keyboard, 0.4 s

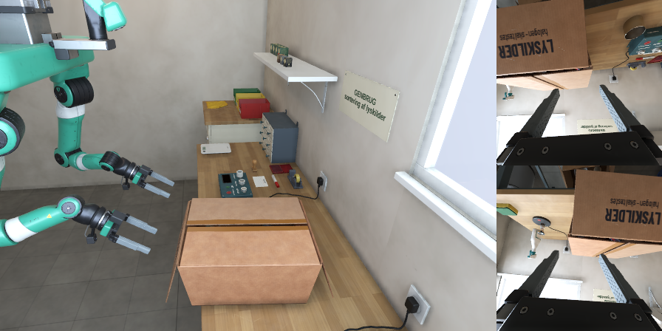R -294 642 731, 85 53 4, -5 0 100, 80. L -304 642 1034, 86 50 2, -3 1 100, 80. Base. Camera 929, 1 46 89, 100 -2 0

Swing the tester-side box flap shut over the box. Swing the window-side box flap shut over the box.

esc
